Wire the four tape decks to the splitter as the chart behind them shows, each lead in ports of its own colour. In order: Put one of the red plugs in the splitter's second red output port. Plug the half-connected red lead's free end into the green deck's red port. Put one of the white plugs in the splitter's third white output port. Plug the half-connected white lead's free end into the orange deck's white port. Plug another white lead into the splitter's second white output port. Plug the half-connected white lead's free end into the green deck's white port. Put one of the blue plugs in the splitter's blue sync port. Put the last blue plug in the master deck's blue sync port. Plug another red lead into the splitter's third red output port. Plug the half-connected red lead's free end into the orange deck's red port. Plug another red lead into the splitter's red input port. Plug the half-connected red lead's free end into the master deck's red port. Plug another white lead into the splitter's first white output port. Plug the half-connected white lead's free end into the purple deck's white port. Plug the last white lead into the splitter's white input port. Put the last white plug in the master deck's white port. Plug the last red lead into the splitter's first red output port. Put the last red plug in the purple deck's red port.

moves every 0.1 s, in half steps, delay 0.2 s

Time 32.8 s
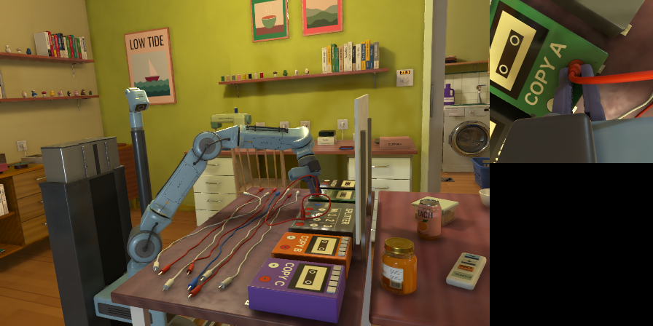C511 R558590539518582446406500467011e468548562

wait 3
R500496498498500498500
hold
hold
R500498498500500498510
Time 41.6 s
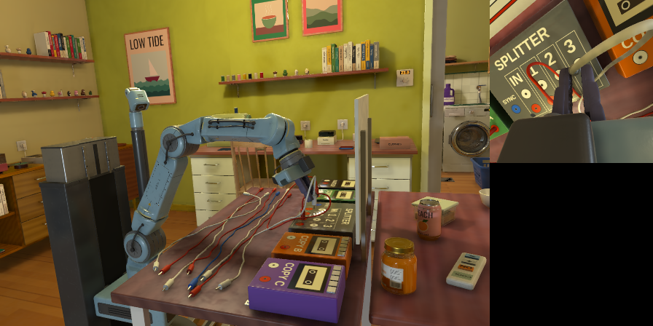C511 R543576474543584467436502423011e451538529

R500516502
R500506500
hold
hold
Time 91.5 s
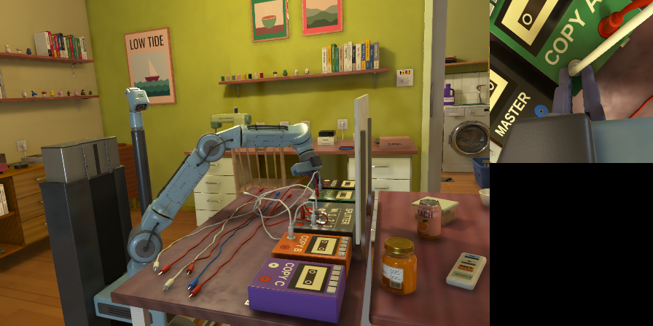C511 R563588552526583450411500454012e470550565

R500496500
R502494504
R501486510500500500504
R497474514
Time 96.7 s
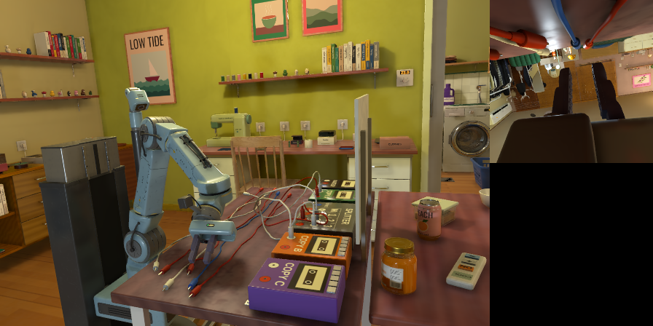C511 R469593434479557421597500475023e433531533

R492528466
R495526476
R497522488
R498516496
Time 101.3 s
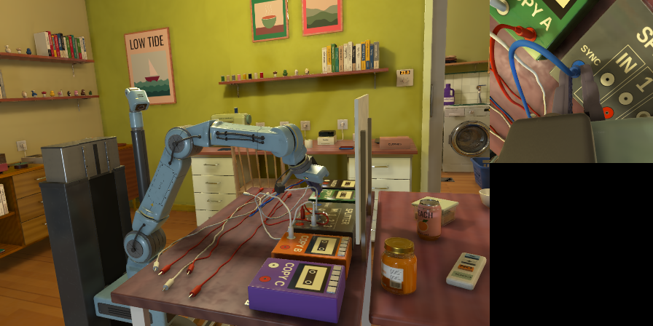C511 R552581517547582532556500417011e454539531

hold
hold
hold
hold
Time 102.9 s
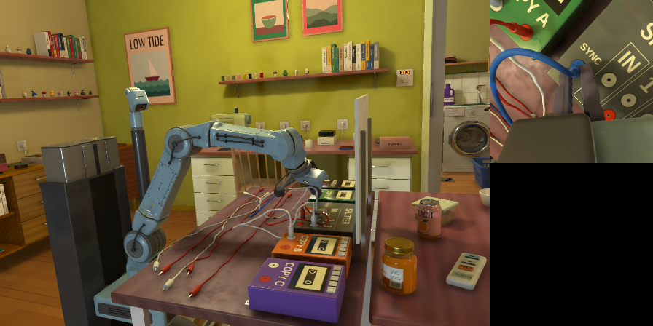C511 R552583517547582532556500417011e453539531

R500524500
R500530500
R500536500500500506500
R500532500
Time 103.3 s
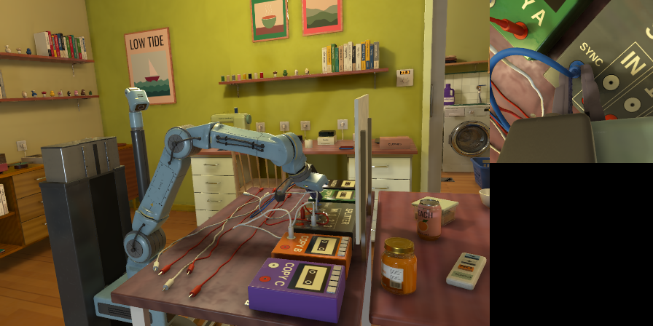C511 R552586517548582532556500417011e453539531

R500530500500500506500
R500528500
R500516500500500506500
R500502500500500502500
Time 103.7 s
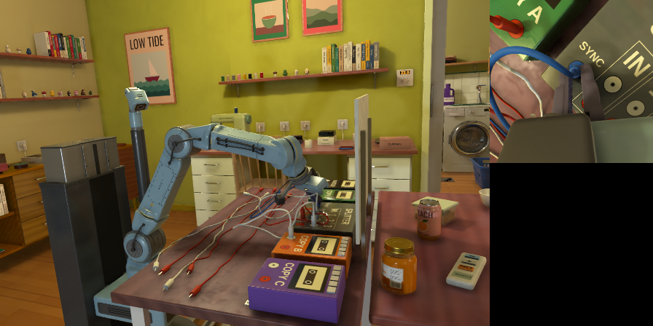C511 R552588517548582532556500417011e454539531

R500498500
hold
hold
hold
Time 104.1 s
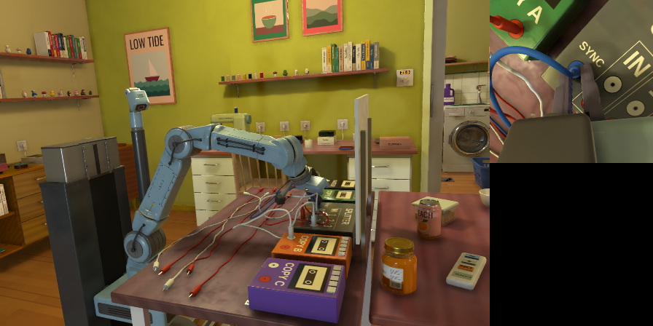C511 R552588517548582532556500417011e453540531

hold
hold
hold
hold
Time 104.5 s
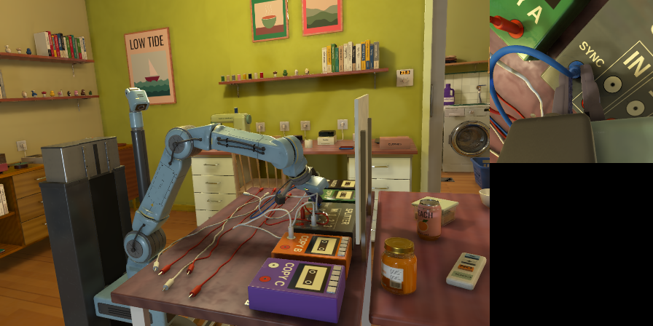C511 R553588517547582532556500417011e454539531

hold
hold
hold
R498498498500500500510
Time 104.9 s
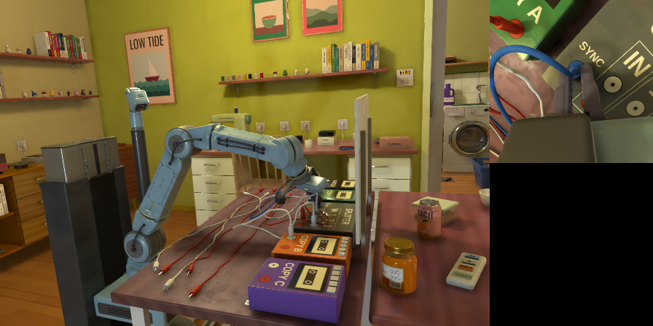C511 R553588517547582532556500417011e454539531

R498498498500500500509
hold
hold
hold
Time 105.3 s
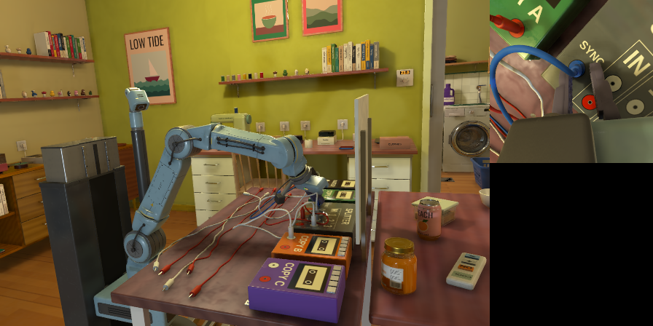C511 R552588516547582532556500417021e454539531

R498498502
R496494502500500500504
R490482499
R486468493
R479450487502504504500
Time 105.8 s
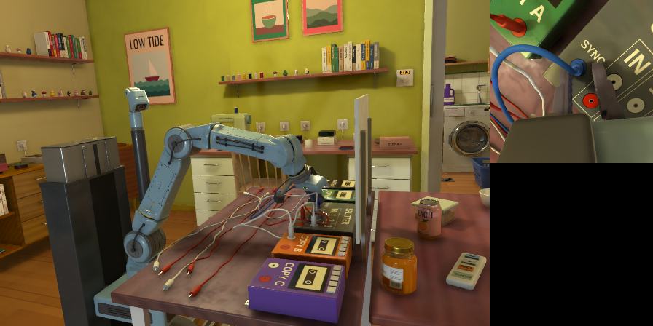C511 R552588517547582532556500417023e453539531

R477438483506510508500
R477440485513518513500
R477448489517524519500
R476454497517526521500
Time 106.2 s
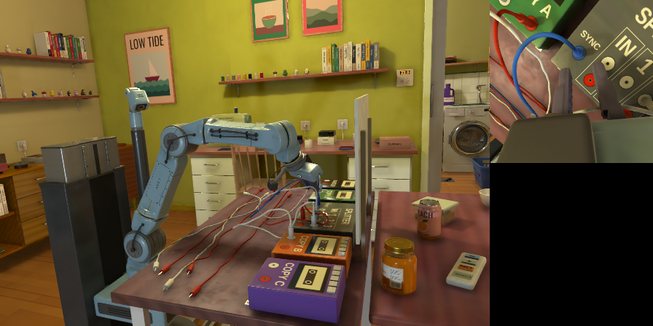C511 R548578514546583532553503415024e450538531

R472456504517526521500
R466462510517524521500
R463468516517524521500
R461474522517526521500
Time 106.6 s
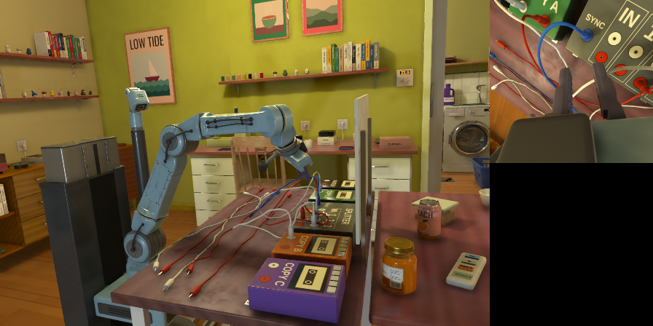C511 R542567513541585535534521408024e450537531

R463480526517526521500
R466482530517524521500
R468484534515524521500
R474488539515524521500
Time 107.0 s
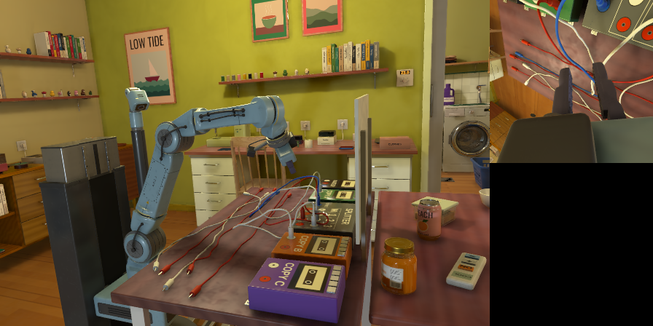C511 R533561519534586539509539408024e446535533

R480490545517524521500
R487494549517526521500
R493498550517526521500
R501500552517526521500
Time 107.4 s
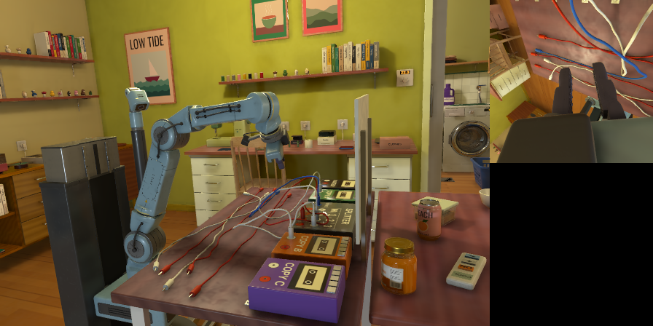C511 R528558527528585544485549414024e442533537

R507504550517526521500
R507506552517524519500
R511506549517524519500
R511506547517526521500
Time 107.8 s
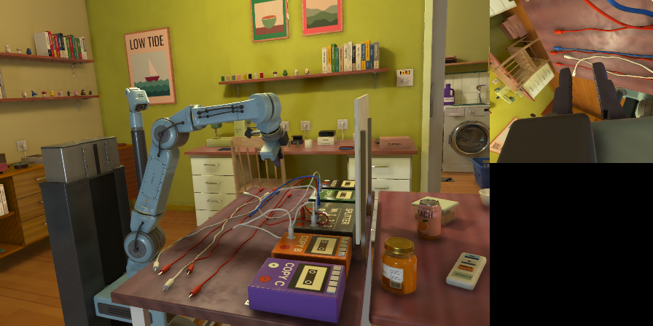C511 R528559539524583550461556427024e441532540

R511510549517526521500
R509512550517526521500
R507514548517526521500
R505516548517526521500
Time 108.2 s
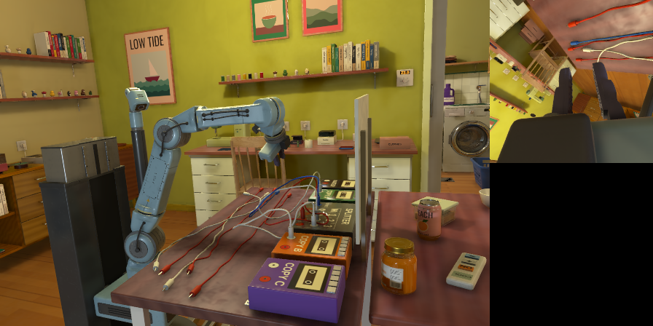C511 R530560548522580556442557441024e442533543

R503516548517526519500e497498520
R501518546517524519500
R499522546517524521500
R496524542517526521500
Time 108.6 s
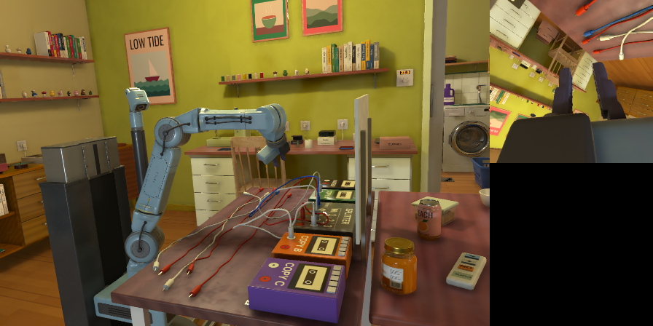C511 R531563558522576562424553462024e442532546

R494524542515526521500
R492526540515526519500
R490530543517526519500
R488530541517526521500
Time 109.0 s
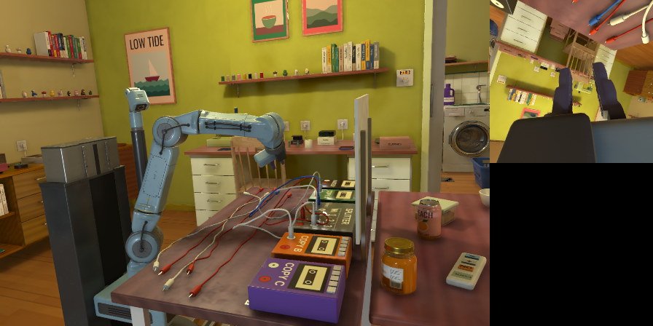C511 R531569569523570567410542487024e440532549

R490530539517526521500
R492532534517524519500
R492538533517524519500
R496542530517526521500
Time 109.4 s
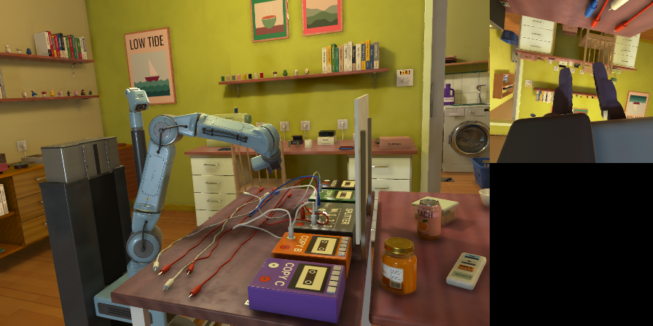C511 R529576578526565571404528510024e436531551

R497544526517526521500
R501546518515526521500
R503548512515524519500
R502540508511516513500
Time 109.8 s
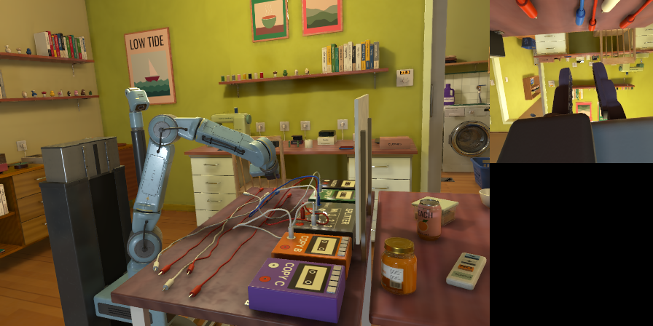C511 R528584584530560574405513528024e435530553

R502532506506508508500
R500516504502504502500
hold
R500500500
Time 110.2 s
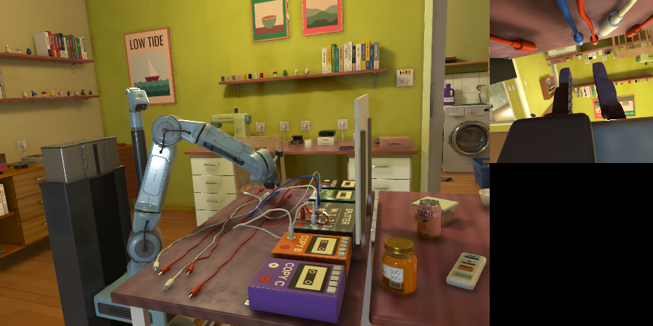C511 R528593586533557575409500541024e437531554

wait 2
R500498500
hold
R500498502
hold
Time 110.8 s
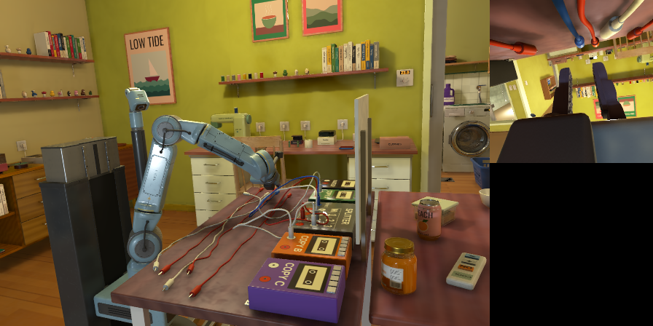C511 R529593586534557575409500541024e437531554

R500498500
hold
hold
R505510516500498500492
R508520532
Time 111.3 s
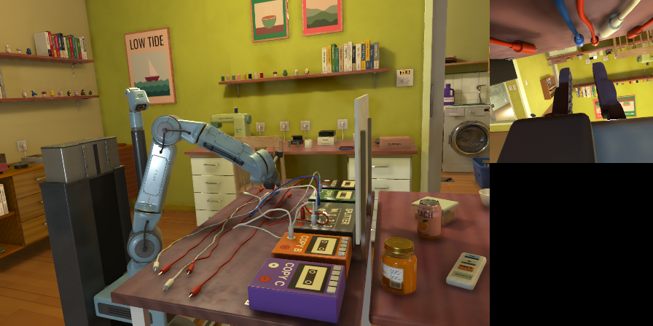C511 R529593586534557575409500541024e437531554

R508528536500498500500
R506528528
R503526516
R500518506
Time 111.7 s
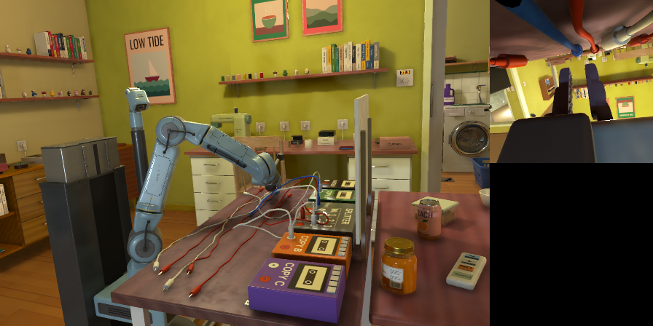C511 R530597592533557575408500540016e440532555

R500512500
R500506500500500500484
R498502500
R496502502
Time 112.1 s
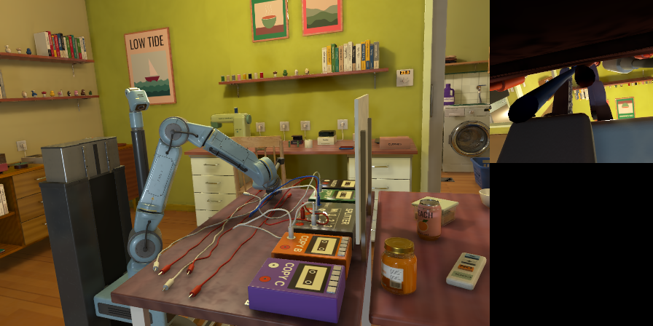C511 R530601593533557575408500540016e442533556

hold
hold
hold
hold
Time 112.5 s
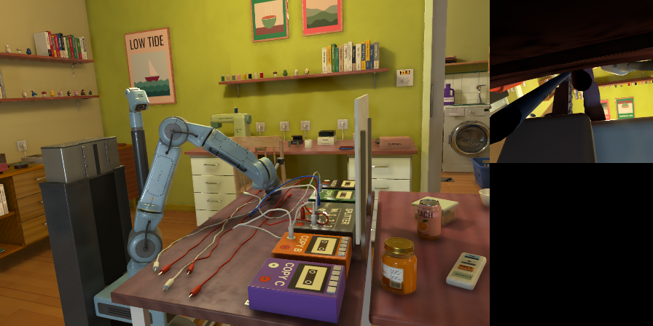C511 R530601593533557575408500540011e442533556

hold
R502484500
R506464500496498500500
R508452498486490497500
R508452498476484493500
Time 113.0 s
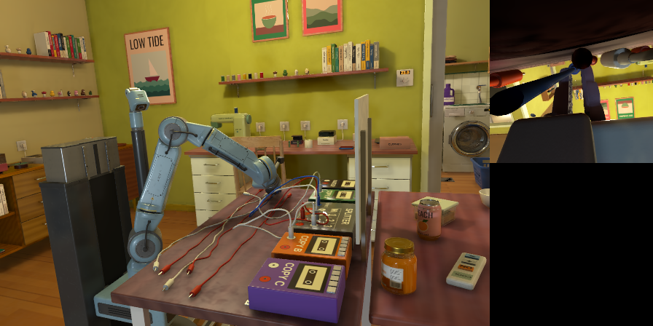C511 R530598593533557575408500540011e442533556

R510450495471482492500
R510450495469480492500
R514452493470480494500
R516454491470480494500
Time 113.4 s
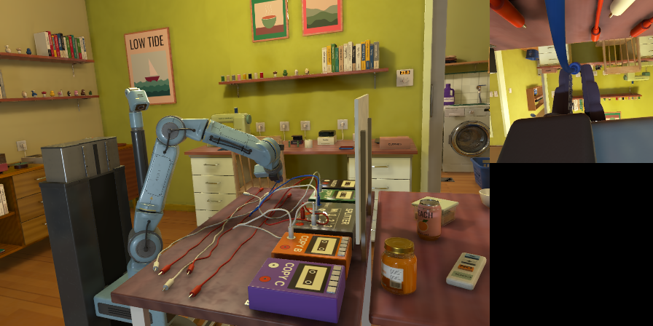C511 R532588592527569567405511528011e440532557

R515456487467480492500
R515456487467480492500
R519458487469482492500
R523462485469482492500
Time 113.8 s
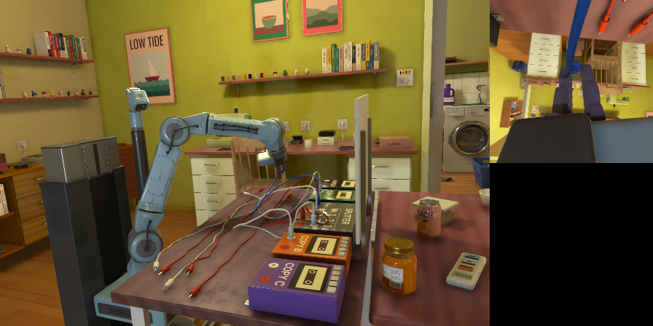C511 R535579590523581555403520512011e442533558

R527466482469480492500
R533468482469480492500
R537476480470480494500
R537482480470480494500
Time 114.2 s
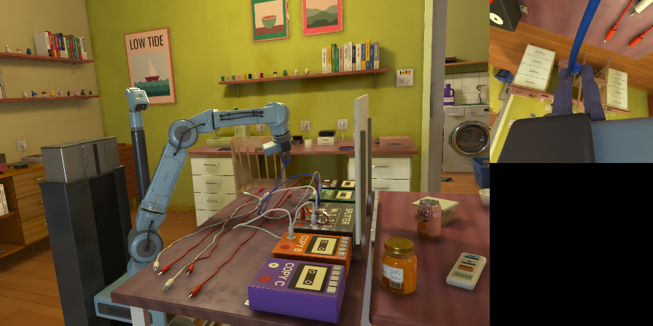C511 R540569586521591535404527490011e448536561

R541486480469480492500
R543488480469480492500
R545494479469480492500
R545498479469482492500
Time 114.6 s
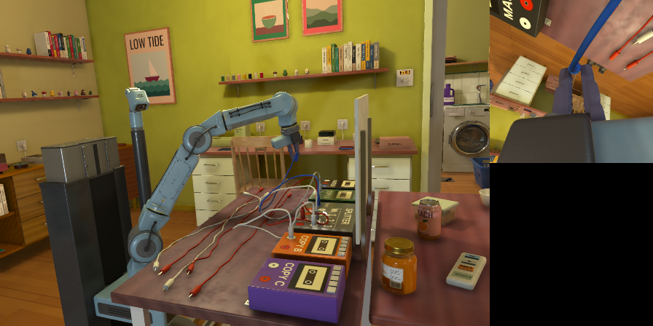C511 R548565582523596517409527470011e459542564

R543498480469482492500
R545500477467480492500
R543500480469480492500
R543502480469482492500
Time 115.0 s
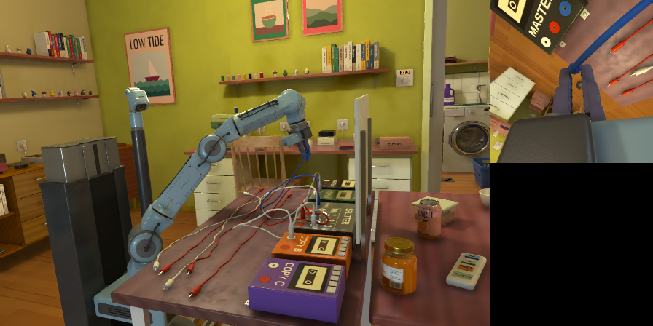C511 R558564578527596498416523451011e471551567

R541514480469482492500
R537526484469480492500
R524530491471482492500
R512534495476486493500
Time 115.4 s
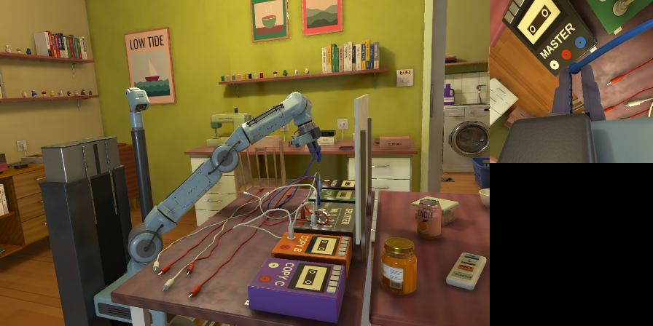C511 R566566573533593483424515437011e481562569

R504538498478486493500
R500548500478486495500
R498548502482488495500
R498540502490492497500
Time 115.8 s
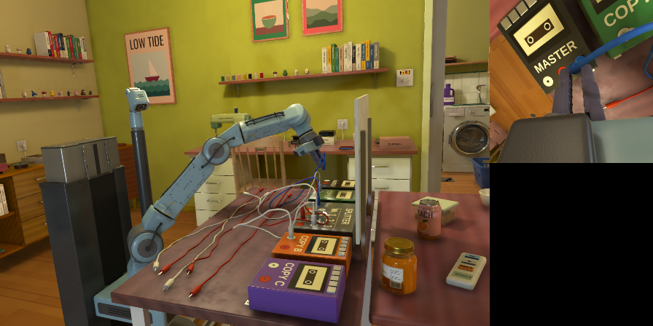C511 R570573572540586469432505426011e474555573

R498530500
hold
R498504502
hold
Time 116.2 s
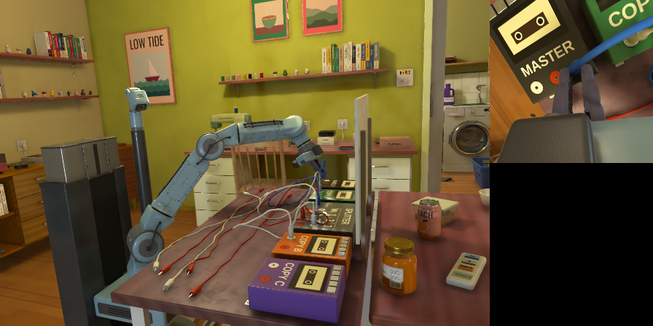C511 R570582572544582464437500422011e468551575

hold
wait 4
R500508500
R498514500
R498514500
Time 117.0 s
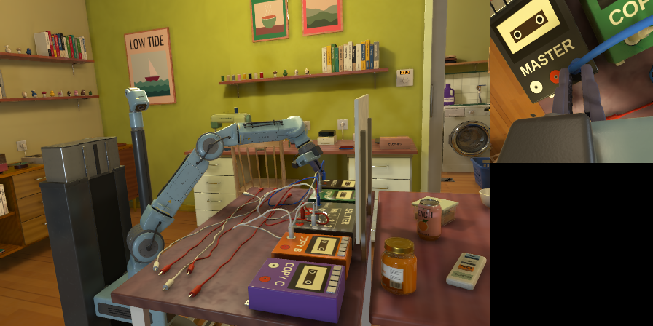C511 R569582572544582465437500422011e468551575

R500514500
R500522500
R500530500500500502500
R500534500500500504500
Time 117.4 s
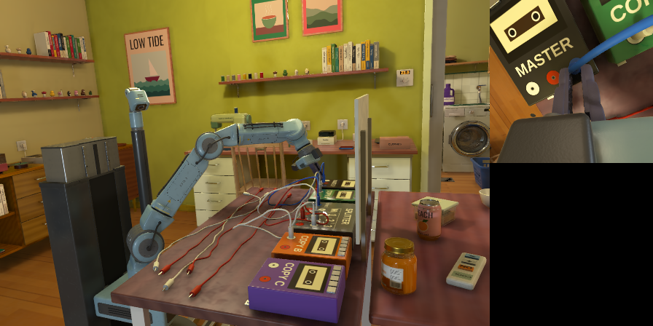C511 R569585572544582465437500422011e467550575

R500534500500500506500
R500532500
R500530500
R500516500502502504500
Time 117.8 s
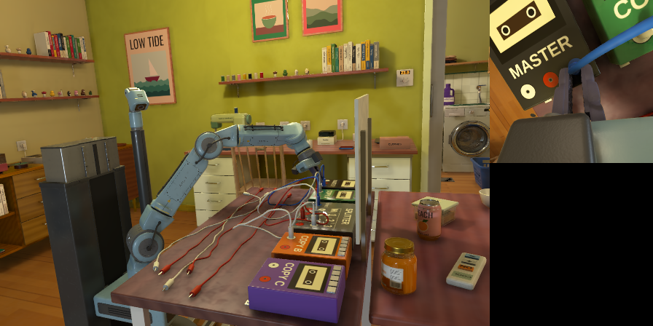C511 R569588572545582464438500422011e467550575

R500502500502502502500
R500498500
hold
hold
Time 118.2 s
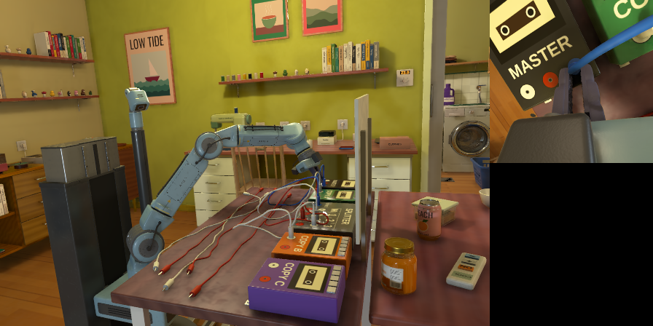C511 R569588572544582464437500422011e467550575

hold
hold
R500498500500500500510
R500498500500500500508
hold
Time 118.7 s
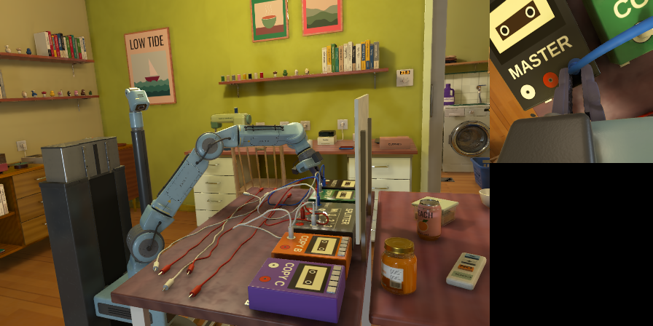C511 R569588572544582464437500422011e467550575

hold
R500498502
R502496504
R498486508500500500504
R491472511
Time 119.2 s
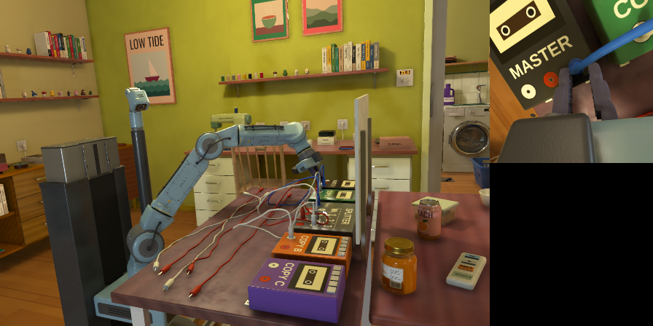C511 R569588572544582464437500422019e467550575

R483456515504502500500
R479444519512506501500
R479442517520512505500
R481450513527516509500
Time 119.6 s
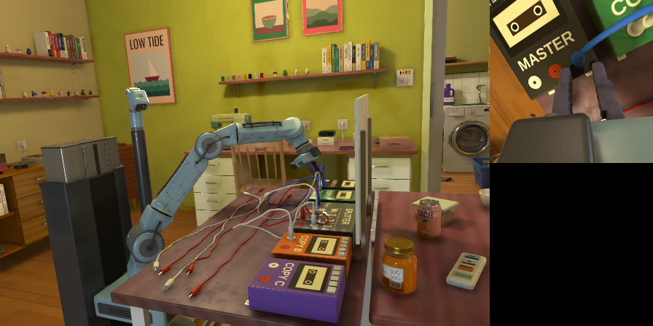C511 R568582574544583465437501423023e466550576

R483458511531520508500
R483462513531520508500
R479462511531520508500
R476468509531518508500
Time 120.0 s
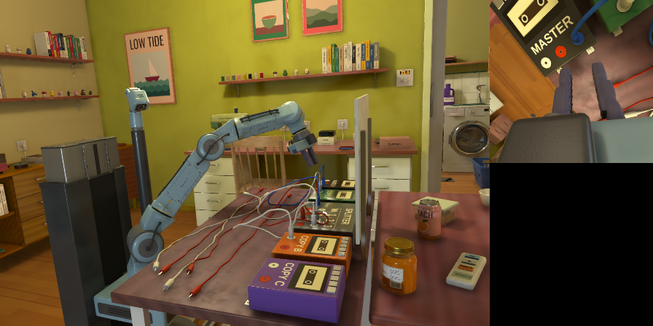C511 R563571578536590476428511431023e469552574

R470468510533518508500
R468470508533520508500
R464474506531520508500
R462480502531520508500
